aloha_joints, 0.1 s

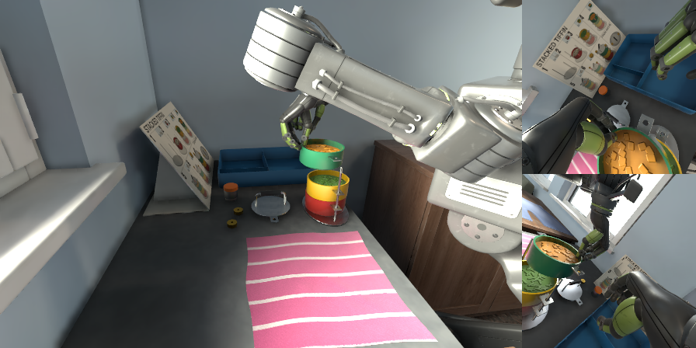R joints 77 27 -63 84 110 -56 -37, 518 39 203, 4 42 -91, 9 90 42, 34, tips 15 22 125, 21 72 125, 4 72 125, -12 72 122, -28 74 109. L joints 123 44 -106 118 91 -91 101, 419 173 200, -21 -12 -97, -84 -49 24, 0, tips 16 -40 123, 21 -52 125, 4 -52 125, -12 -46 121, -27 -49 109. Torso joints 284. Base. Camera -31 707 420, 69 -59 -41, -65 -76 -1
[2.148, 0.765, -1.854, 2.061, 1.597, -1.580, 1.760, 0.00, 0.016, -0.040, 0.123, 0.021, -0.052, 0.125, 0.004, -0.052, 0.125, -0.012, -0.046, 0.121, -0.027, -0.049, 0.109, 1.351, 0.469, -1.106, 1.465, 1.919, -0.986, -0.645, 0.36, 0.015, 0.022, 0.125, 0.021, 0.072, 0.125, 0.004, 0.072, 0.125, -0.012, 0.072, 0.122, -0.028, 0.074, 0.109, 0.284, 0.000, 0.000, 0.000]

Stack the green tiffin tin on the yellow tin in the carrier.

[2.133, 0.769, -1.859, 2.068, 1.585, -1.571, 1.768, 0.00, 0.020, -0.077, 0.101, 0.019, -0.028, 0.112, 0.005, -0.042, 0.119, -0.012, -0.045, 0.121, -0.027, -0.050, 0.109, 1.351, 0.469, -1.106, 1.466, 1.919, -0.986, -0.644, 0.36, 0.015, 0.023, 0.124, 0.021, 0.071, 0.125, 0.004, 0.071, 0.125, -0.012, 0.072, 0.122, -0.028, 0.074, 0.109, 0.284, 0.000, 0.000, 0.000]
